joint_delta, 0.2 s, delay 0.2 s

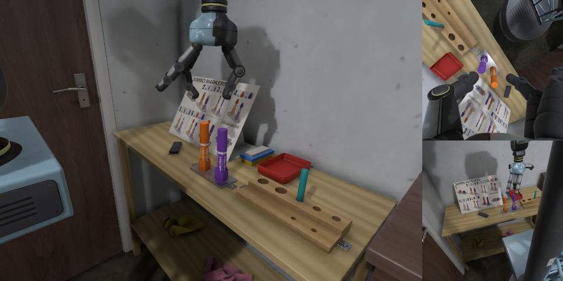R joints 29 8 29 123 -4 51 -137, 538 -12 1085, -2 2 -100, -76 65 3, 59, tips 0 -42 176, 30 122 159, 0 40 178, -30 124 157. Torso joints 497. Camera 134 -455 1179, 63 69 -36, 74 -67 1

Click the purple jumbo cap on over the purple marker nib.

done
